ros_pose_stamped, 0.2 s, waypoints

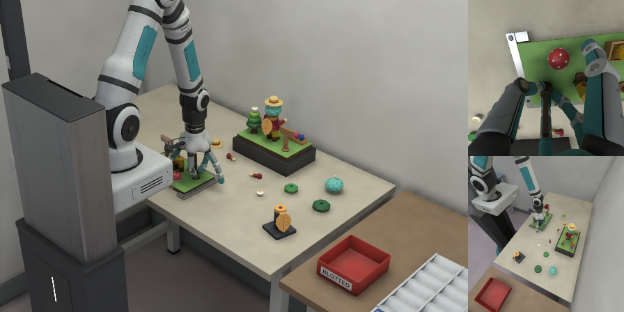R 421 74 39, 1 0 -100, 88 48 1, 14, tips 0 -15 147, 89 -29 145, 9 12 147, -9 12 147, -89 -29 145. Base. Camera -848 -1222 1176, 64 57 -51, 67 -74 2
pose: {position: {x: 0.4208, y: 0.0743, z: 0.0392}, orientation: {x: 0.510, y: 0.860, z: 0.003, w: 0.004}}
gripper: {position: 0.0143}
thumb: {thumb_x: 0.0000, thumb_y: -0.0155, thumb_z: 0.1466}
index: {index_x: 0.0890, index_y: -0.0288, index_z: 0.1453}
middle: {middle_x: 0.0088, middle_y: 0.0118, middle_z: 0.1469}
ring: {ring_x: -0.0089, ring_y: 0.0124, ring_z: 0.1466}
little: {little_x: -0.0890, little_y: -0.0289, little_z: 0.1448}
base: {forward: 0.0000, left: 0.0000, turn_left: 0.000}

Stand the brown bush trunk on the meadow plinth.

gripper: {position: 0.0159}
thumb: {thumb_x: 0.0000, thumb_y: -0.0156, thumb_z: 0.1463}
index: {index_x: 0.0890, index_y: -0.0287, index_z: 0.1453}
middle: {middle_x: 0.0087, middle_y: 0.0126, middle_z: 0.1468}
ring: {ring_x: -0.0100, ring_y: 0.0137, ring_z: 0.1468}
little: {little_x: -0.0896, little_y: -0.0294, little_z: 0.1445}
base: {forward: -0.0001, left: 0.0001, turn_left: 0.000}
